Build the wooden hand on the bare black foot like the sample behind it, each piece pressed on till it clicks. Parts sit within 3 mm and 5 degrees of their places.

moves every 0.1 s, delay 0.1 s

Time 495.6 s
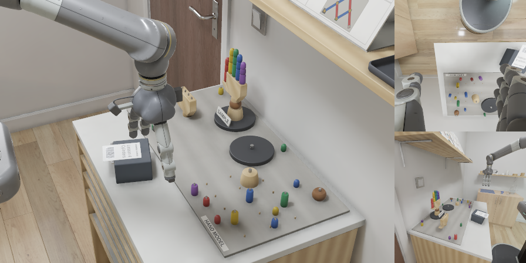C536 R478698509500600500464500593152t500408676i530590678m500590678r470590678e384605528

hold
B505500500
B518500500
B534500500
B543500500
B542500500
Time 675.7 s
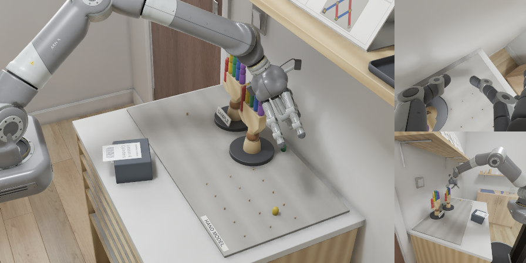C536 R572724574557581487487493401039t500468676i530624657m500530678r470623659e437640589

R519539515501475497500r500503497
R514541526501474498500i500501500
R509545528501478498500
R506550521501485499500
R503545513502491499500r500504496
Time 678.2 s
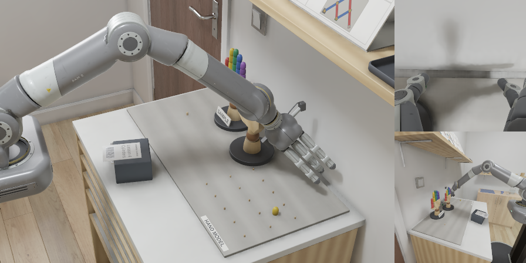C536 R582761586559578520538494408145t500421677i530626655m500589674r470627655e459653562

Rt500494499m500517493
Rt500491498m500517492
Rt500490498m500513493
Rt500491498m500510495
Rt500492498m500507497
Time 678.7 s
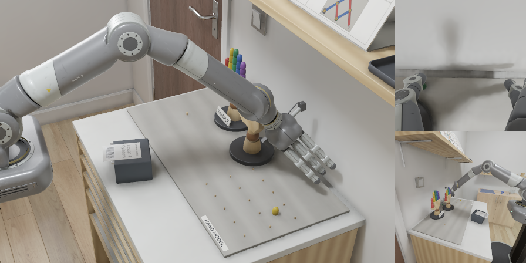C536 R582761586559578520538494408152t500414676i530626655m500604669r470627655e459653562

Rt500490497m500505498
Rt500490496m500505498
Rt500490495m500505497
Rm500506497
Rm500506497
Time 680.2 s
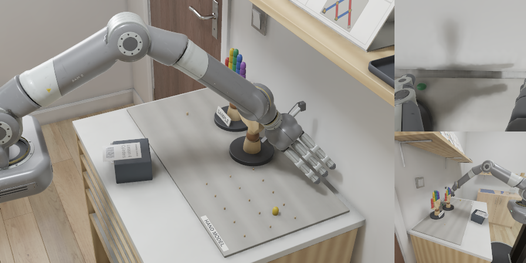C536 R582761586559578520538494408152t500395669i530626655m500626655r470627655e459653562

hold
Rt500496497
Rt500493494
hold
Rt500495496
hold
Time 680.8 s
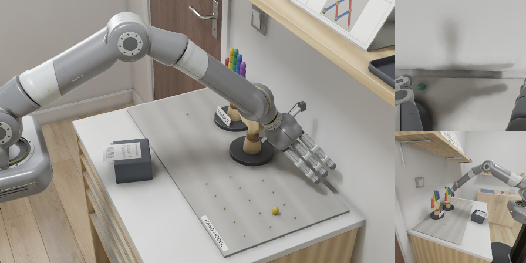C536 R582761586559578520538494408152t500391666i530626655m500626655r470627655e459653562

hold
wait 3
R500506502500499501500
R500511505
R500513505501499500500
R499511504502499500500
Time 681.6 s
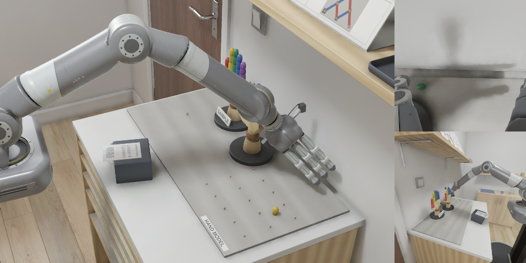C536 R582764587558579520539495408152t500389664i530626655m500626655r470627655e460654563

R499510501
R500510501
R500509501
R500506500
R500504500
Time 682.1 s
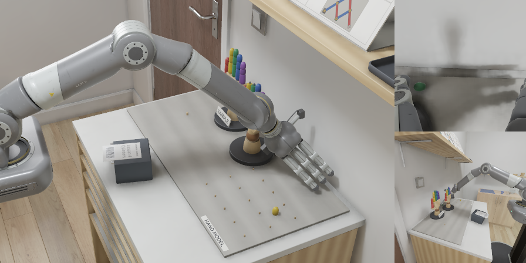C536 R582770588558579522540496408152t500389664i530626655m500626655r470627655e463658561

R500504500
hold
hold
hold
R500500498
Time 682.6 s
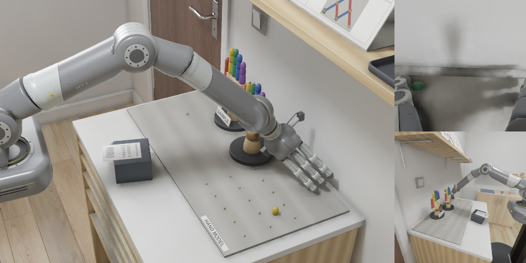C536 R582771588558579522540496408152t500389664i530626655m500626655r470627655e463659560

R501500496
R501499494
R501499494
R502500494
R502500494
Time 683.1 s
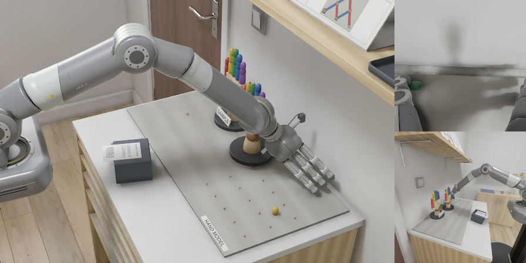C536 R582771586558579522540496408152t500389664i530626655m500626655r470627655e463658559

R502500493
R502500492500499500500
R502500491
R502500489
R502500490
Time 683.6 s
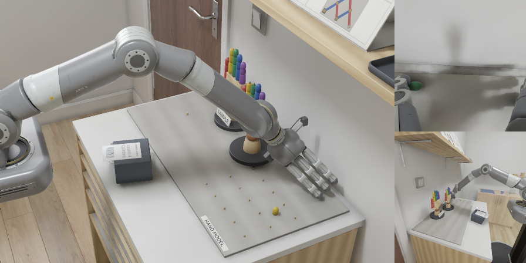C536 R584771581558579522541496409152t500389664i530626655m500626655r470627655e464659554

R502500491
R502500492
R502500493
R501500496
hold
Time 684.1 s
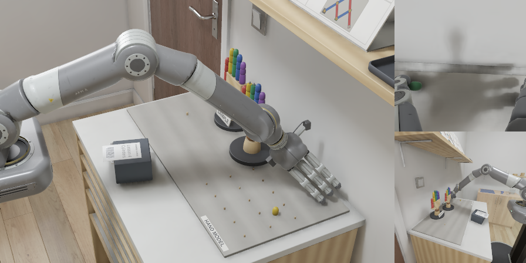C536 R585771577558579522541496409152t500389664i530626655m500626655r470627655e465659552

hold
R501499497
R502499494
R502499491
R502500490
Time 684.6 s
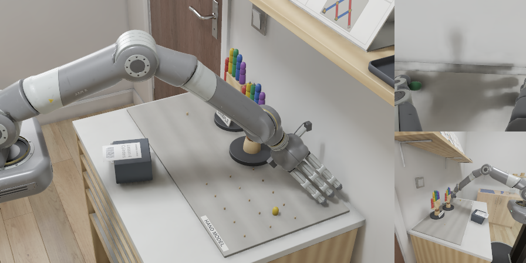C536 R585771575558579522541496409152t500389664i530626655m500626655r470627655e465660551

R503500490
R503500490
R503500489
R503500488
R503500488
